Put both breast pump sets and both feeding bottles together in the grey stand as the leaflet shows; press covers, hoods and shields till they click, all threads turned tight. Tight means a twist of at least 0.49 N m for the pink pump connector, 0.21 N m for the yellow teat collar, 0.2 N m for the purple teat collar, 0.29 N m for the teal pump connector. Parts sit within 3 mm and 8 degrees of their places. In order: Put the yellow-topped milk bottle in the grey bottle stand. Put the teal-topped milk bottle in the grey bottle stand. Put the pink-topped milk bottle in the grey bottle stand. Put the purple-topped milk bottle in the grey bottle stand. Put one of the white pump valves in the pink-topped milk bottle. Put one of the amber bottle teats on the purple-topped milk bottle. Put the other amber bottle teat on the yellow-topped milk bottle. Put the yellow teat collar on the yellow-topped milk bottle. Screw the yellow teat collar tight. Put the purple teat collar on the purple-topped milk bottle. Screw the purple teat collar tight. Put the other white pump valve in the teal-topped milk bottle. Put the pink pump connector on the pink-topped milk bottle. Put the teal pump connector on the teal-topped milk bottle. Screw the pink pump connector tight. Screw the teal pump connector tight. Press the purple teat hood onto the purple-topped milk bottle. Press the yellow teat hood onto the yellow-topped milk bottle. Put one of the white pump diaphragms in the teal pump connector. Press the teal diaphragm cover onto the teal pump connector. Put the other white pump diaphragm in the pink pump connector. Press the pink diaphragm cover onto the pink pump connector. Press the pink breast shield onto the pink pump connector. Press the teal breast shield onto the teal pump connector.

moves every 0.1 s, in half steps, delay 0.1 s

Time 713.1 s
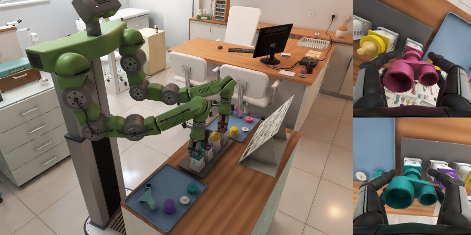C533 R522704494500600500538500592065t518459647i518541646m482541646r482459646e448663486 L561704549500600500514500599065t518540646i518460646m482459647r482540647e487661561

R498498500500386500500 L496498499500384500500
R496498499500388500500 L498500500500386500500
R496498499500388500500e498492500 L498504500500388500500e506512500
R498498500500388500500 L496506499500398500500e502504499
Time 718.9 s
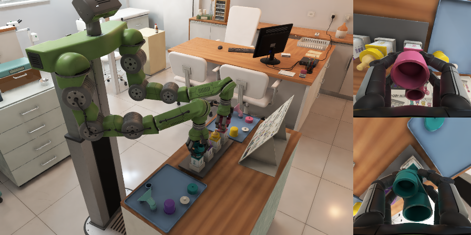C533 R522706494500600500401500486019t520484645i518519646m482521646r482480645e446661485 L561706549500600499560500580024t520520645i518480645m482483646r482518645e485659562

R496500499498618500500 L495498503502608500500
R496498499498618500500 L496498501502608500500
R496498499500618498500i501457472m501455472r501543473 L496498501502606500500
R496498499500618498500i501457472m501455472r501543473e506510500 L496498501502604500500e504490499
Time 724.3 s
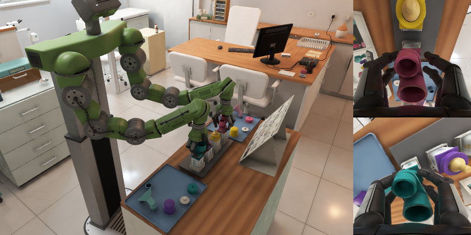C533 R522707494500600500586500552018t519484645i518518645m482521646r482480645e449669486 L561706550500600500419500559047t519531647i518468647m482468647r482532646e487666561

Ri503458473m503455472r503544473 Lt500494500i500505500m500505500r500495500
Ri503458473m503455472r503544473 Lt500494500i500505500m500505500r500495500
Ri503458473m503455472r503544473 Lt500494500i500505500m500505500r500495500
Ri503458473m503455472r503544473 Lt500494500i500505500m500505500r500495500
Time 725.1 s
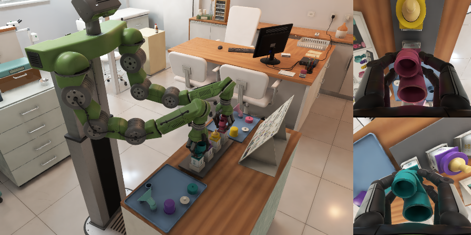C533 R522707494500600500586500552018t519484645i518518645m482521646r482480645e449669486 L561706550500600500419500559032t519521647i518473647m482476647r482521646e487666561

Ri503458473m503455472r503544472 Lr500495500
Ri504458473m503455472r503544472 Lt500495498i500505499m500506498r500497499
Ri504458473m504455472r504544472 Lt500482493i500525492m500526490r500478491
Ri504458473m504455472r504544472 Lt500471485i500541480m500542478r500463478
Ri504458473m504455472r504544472 Lt499471485i500540479m500541477r500462477
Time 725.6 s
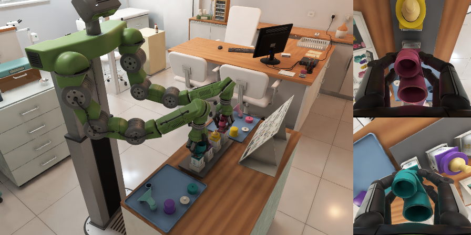C533 R522707494500600500586500552018t519484645i518518645m482521646r482480645e449669486 L561706550500600500419500559026t519518646i518477646m482479646r482517646e487666561

Ri504458473m504455472r504544472 Lt499476489i500532485m500534483r500468483
Ri504458473m504455472r504544472 L498498500500504500500
Ri504458473m504455472r504544472 L498498500500522500500
Ri504458473m504455472r504544472 L498498500500546500500
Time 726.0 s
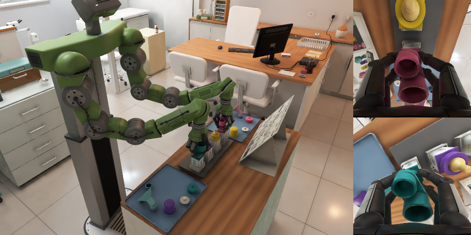C533 R522707494500600500586500552018t519484645i518518645m482521646r482480645e449669486 L561706550500600500421500561024t520517646i518478646m482480646r482517645e487666561

Ri504458473m504455472r504544472 L498498500500578500500
Ri504458473m504455472r504544472 L498498500500602498500
Ri504458473m504455472r504544472 L498498500500614500500t498475488i500535483m500536481r500466481
Ri504458473m504455472r504544472 L498498500500618500500t498472485i500539479m500540477r500462477
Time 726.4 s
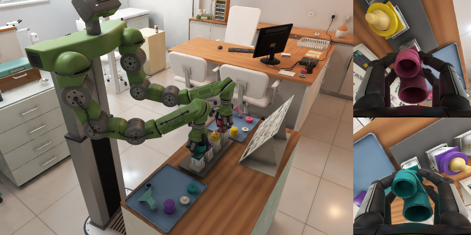C533 R522707494500600500586500552018t519484645i518518645m482521646r482480645e449669486 L561706550500600500471500596024t520517646i518478646m482480646r482517645e487664561

Ri504458473m504455472r504544472 L500498498500616500500t498469483i500543475m500544473r500458473
Ri504458473m504455472r504544472 L499498498500606500500t498468482i500543474m500544472r500458472
Ri504458473m504455471r504544472 L499498498500580500500
Ri504458473m504455471r504544472 L496498499500552500500t498470483i500543475m500543473
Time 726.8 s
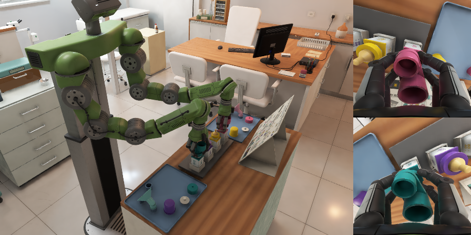C533 R522707494500600500586500552018t519484645i518518645m482521646r482480645e449669486 L561707549500600499548501587023t520517646i518478646m482480646r482516645e487660562

Rt497527486i504458473m504455471r504544472 L496498499500526500500t498471484i501541477m501542475r501460475
Ri504458473m504455472r504544472 Lt498469483i501544474m501544473r501458472
Ri504459473m504455472r504544472 Li501544474m501544473
Ri504459473m504455472r504544472 Li501544474m501544473r501458472
Ri504459473m504455472r504544472 L496498501500502500500i501544474m501544473r501458472
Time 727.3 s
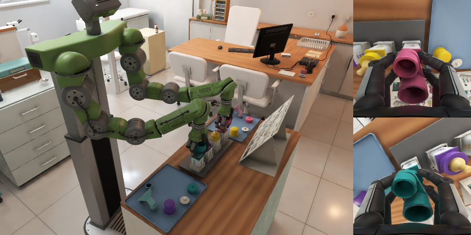C533 R522707494500600500586500552019t518484645i518518645m482521646r482480645e449669486 L561707549500600499562501578023t520517645i518478646m482480646r482516645e486659562

Ri504459473m504455472r504544472 L496498501500510500500
Ri504459473m504455472r504544472 L496498499500518500500
Ri504459473m504455472r504544472 L498498500500528500500
Ri504459473m504455472r504544472 L496498499502532500500
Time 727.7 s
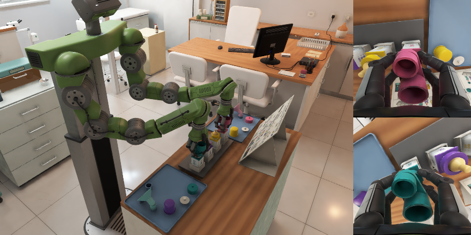C533 R522707494500600500586500551019t518484645i518518645m482521646r482480645e449669486 L562707549500600499568501573023t520516645i518478646m482480646r482516645e486659562

Ri504459473m504455472r504544472 L496498501502528500500
Ri504459473m504455472r504544472 L496498501500520500500e500490500
Ri504459473m504455471r504544472 L496498501500514500500
Ri504459473m504455471r504544472
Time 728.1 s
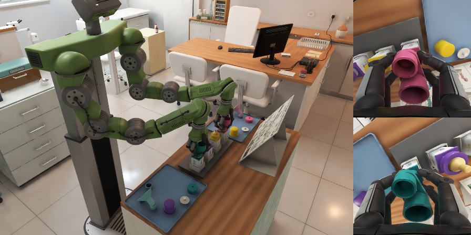C533 R522707494499600501586500551019t518484646i518518645m482521646r482480645e449668486 L562707549500600499579501562023t521516645i518478646m482481646r482516645e486658562

Ri504459473m504455472r504544472 Li501544474m501543473r501458472
Ri504459473m504455472r504544472 Lt496470483i501544474m501543473r501458472
Ri504459473m504455471r504544472 L496498499500500500500i502544474m502543473r501458472
Ri504459473m504455471r504544472 Li502544474m502543473r502458472
Ri504459473m504455471r504544472 Li502544474m502543473r502458472
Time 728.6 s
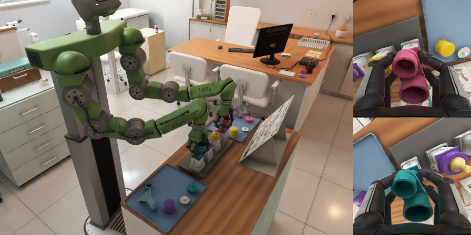C533 R522707494500600500586500551019t518484646i518518645m482521646r482480645e449668486 L562707549500600499578501562023t521516645i518478646m482481646r482516645e486657562

Ri504459473m504455471r504544472 Li502544474m502543473r502458472
Ri504459473m504455471r504544472 L496498499500500500500i502544474m502543473r502458472
Ri504459473m504455471r504544472 Li502544474m502543473r502458472
Ri504459473m504455471r504544472 Li502544474m502543473r502458472
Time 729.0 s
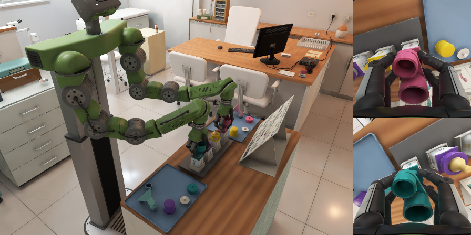C533 R522707494500600500586500551019t518483646i518518645m482521646r482480645e449668486 L562707549500600499577501563023t521516645i518478646m482481646r482516645e486658562

Ri504459473m504455471r504544472 Li502544474m502543473r502458472
Rt499524488i503463478m502460477r502539477 Lt497473486i502539479m502538478r502463477
Rt499510496i502483493m502481493r502518493 Lt499488496i501518494m501518494r501483493
Rt500499500i500500501m500500501r500500501 Lt500501500i500500501m500500501r500500501
Ri500501500m500501500r500499500 Lt500501500i500499500m500499500r500501500
Rt500499500i500501500m500501500r500499500 Lt499501500i500499500m500499500r500501500
Rt500499499i500501499m500501499r500499499 Lt499501499i500499499m500498499r500501499
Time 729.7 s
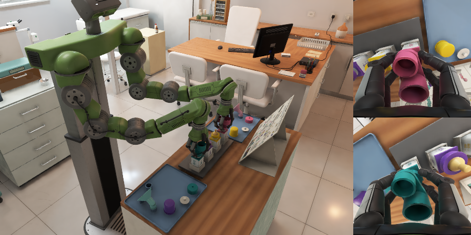C533 R522707494500600500586500551024t519480646i518520646m482524647r482478646e449668486 L561706549500600499578501563028t521519646i518475647m482479647r482519646e486657562

Rt500496500i500504500m500503500r500497500 Lt499505499i500497499m500496499r500503499
Rt499488500i500512500m500511500r500489500 Lt498513500i500490500m500488500r500512500
Rt499481500i500519500m500517500r500482500 Lt498521500i500484500m500481500r500520500
Rt500485500i500514500m500512500r500486500 Lt498516501i500488501m500484500r500516501
Rt500493500i500507500m500505500r500494500 Lt499507500i500495500m500493500r500508500
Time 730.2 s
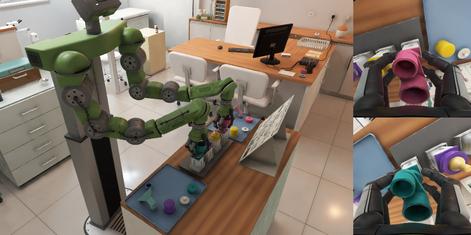C533 R522707494500600500586500550045t518469646i518530646m482532646r482468646e449668486 L561707549500600499578501562048t519531646i518467646m482470646r482529646e486658562

Rt500500501 Lt500499500i500501500
R496498499r500502501 L498496500t500498500
R496486499 L498488500500504500500
R496470499 L498478501502506500500
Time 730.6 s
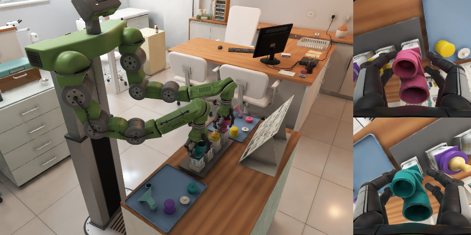C533 R522707494500600500586500550059t518463647i518537646m482538646r482462646e449668486 L561707549500600499578501562059t519537646i518462646m482462646r482537646e486657562

R496440499 L498456501502506499500
R496412499 L496432501
R497394497 L495416503500500500500
R495394497 L494410507
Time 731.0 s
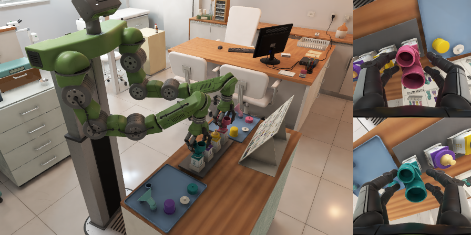C533 R522695494500600500586500550058t518463647i518537646m482537646r482463647e450660486 L562698549500600500581500559059t519537646i518463646m482462646r482537646e487653561

R489420487 L494426523
R484452473 L494448542
R473494452 L495476561500498502500
R462528431e462512472 L502498573500496500500
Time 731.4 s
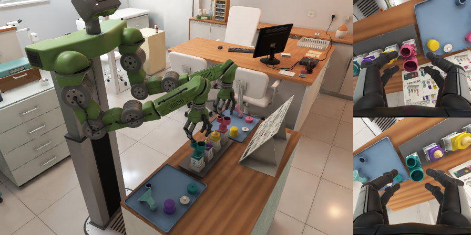C533 R520678492500600500586500551058t518463647i518537646m482537646r482463647e448644484 L561683554500600499580500560059t519537646i518463646m482462646r482537646e487643563

R451550414 L520528569
R448558404 L539552557502498500500
R446564402 L556568533502496500500
R448566402 L565576510
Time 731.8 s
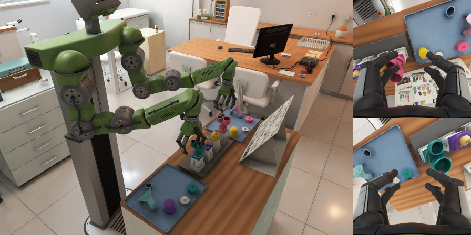C533 R511687475500600501586499550058t518463647i518537646m482537646r482463647e438650477 L565688569499600499579501561059t519537646i518463646m482462646r482537646e491644569

R448566402 L565580496500496498500
R446564402 L559580488
R446562404498502501500e464532479 L540572487
R445562406e468526480 L521562491501498494500e516518494
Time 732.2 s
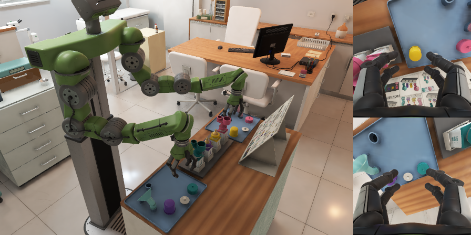C533 R501701454500600501586499550058t518463647i518537646m482537646r482463647e428660472 L579705570497600500577502563059t519537646i518463646m482462646r482537646e503649570

R449556415e474522481 L508546494e503508497
R456546427e490508491 L501528494e500512498
R468534447 L499516498
R480520466
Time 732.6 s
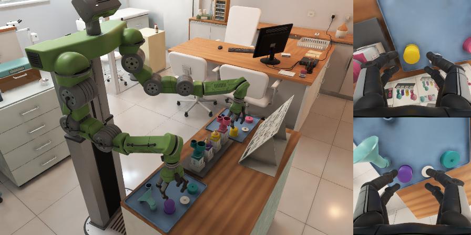C533 R490713436500600501587500550058t518463647i518537646m482537646r482463647e422664468 L582715568499600500577501564059t519537646i518463646m482462646r482537646e506652569

R490512483
hold
hold
hold
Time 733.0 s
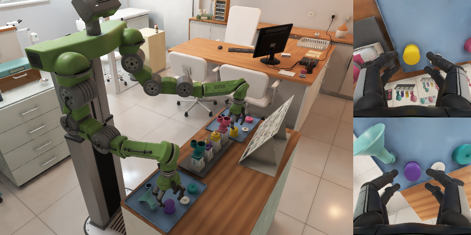C533 R488716431500600500587500550058t518463647i518537646m482537646r482463647e421665467 L583716568500600500577500564059t519537646i518463646m482462646r482537646e505653569

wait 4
R498500501
hold
hold
R498504500t500502500i500499501m500499501r500502500e503512497 L497502497t500499500i500502500m500501500r500499500e502512499
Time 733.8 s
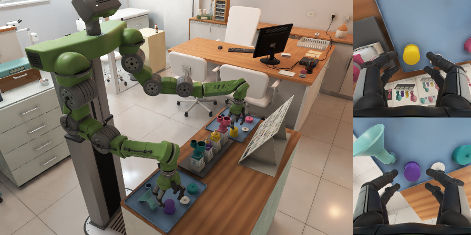C533 R488716431500600500587500550058t518463647i518537646m482537646r482463647e421665467 L583716568500600500577500564059t519537646i518463646m482462646r482537646e505653569

R498510500t500504499i500496500m500496500r500505499 L497510495t500497500i500505500m500504500r500496500e502514499
R498520500t500515497i500479496m500479496r500521495 L497520495t500486498i500521496m500521496r500479496
R498528500t500502500i500498500m500498500r500502500 L499526498t500497500i500502500m500503500r500497500
R496534499i500501501m500501501 L496532499t500487498i500517497m500517497r500483497
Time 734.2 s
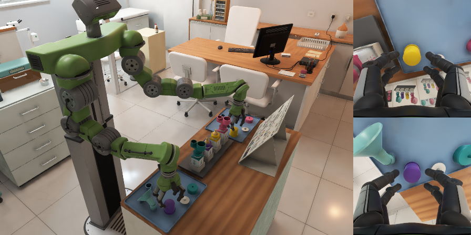C533 R488719431500600500587500550048t518468646i518532646m482532646r482469646e421668467 L583719568500600500577500564049t519533646i518469646m482468646r482532646e505655569

R496532499i500508502m500508502 L496530499t500505501i500491502m500492502r500509502
R498524500 L496524499
R498516500 L498518501i500489502m500489502r500511502
R498508500 L498508500t500503501m500495501r500505501
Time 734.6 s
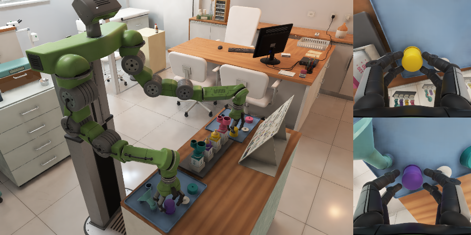C533 R488725431500600500587500550049t518467647i518533647m482533647r482468647e421671467 L583725568500600500577500564043t519530646i518471646m482471646r482529646e505658568

Li500498500m500498500
hold
hold
Rt500505500i500495500m500495500r500505500
hold
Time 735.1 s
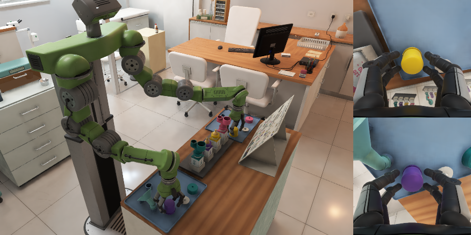C533 R488727431500600500587500550050t518467647i518533647m482533647r482467647e420672467 L583727568500600500577500564051t519533647i518466647m482466647r482534647e505658568

Rt500505500i500495500m500495500r500505500
Rt500505500i500495500m500494500r500505500
Rt500505500i500495500m500494500r500505500
Rt500505500i500495500m500494500r500505500
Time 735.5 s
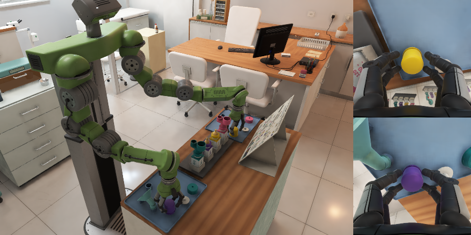C533 R488727431500600500587500550039t518473647i518528647m482528647r482472647e420672467 L583727568500600500577500564051t519533647i518466647m482466647r482534647e505658568

Rt500505500i500495500m500494500r500505500
Rt500506500i500495500m500498500r500505500
Rt500506498i500491497m500490497r500509497
Rt500519492i500472488m500472488r500527488
Rt500530484i500457476m500456475r500542476
